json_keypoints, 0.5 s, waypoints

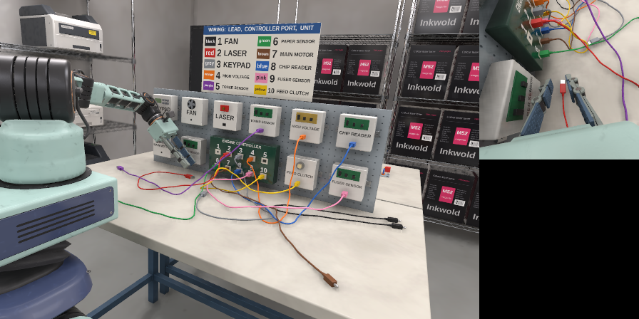R 634 165 65, 11 -70 -70, -99 -15 -1, 33. Base. Camera -257 -544 369, 85 46 -24, 49 -87 7
{"arm": {"points": [621.0, 249.4, 149.8, 660.4, 169.2, 65.4, 607.9, 161.4, 65.0]}, "base": [0.0, 0.0, 0.000]}

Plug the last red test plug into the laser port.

{"arm": {"points": [618.9, 256.0, 109.9, 658.5, 176.2, 25.3, 606.1, 168.3, 24.9]}, "base": [0.2, 0.0, 0.000]}
